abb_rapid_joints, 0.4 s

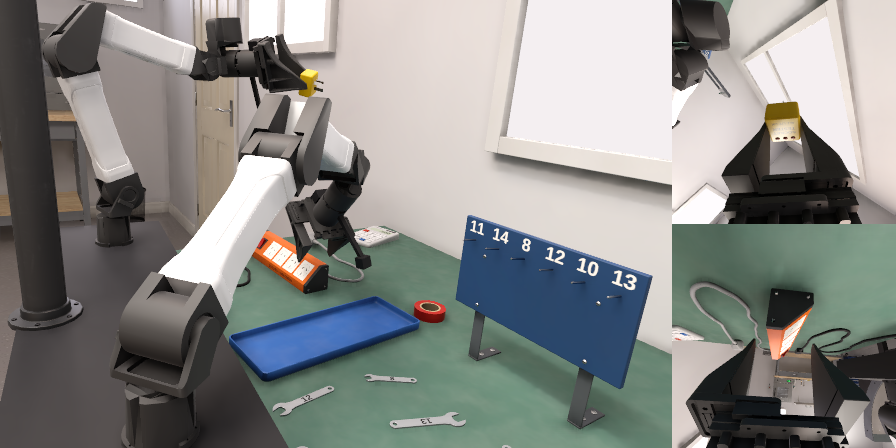R joints 43 60 51 40 57 -46, 439 149 80, -8 68 -73, -99 -13 -1, 75. L joints -16 -16 121 -23 26 -12, 447 256 430, 67 -74 6, 69 65 33, 39. Camera 11 -703 424, 47 84 -28, 88 -47 6
T_ROB_R: MoveAbsJ [43.3,59.9,51.5,39.9,56.8,-45.6], vmax, fine, tool0;
T_ROB_R: g_MoveTo 75.0;
T_ROB_L: MoveAbsJ [-16.0,-16.3,120.8,-22.7,26.3,-11.8], vmax, fine, tool0;
T_ROB_L: g_MoveTo 39.3;

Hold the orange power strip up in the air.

T_ROB_R: MoveAbsJ [45.9,68.9,42.9,39.0,58.1,-43.1], vmax, fine, tool0;
T_ROB_L: g_MoveTo 34.3;
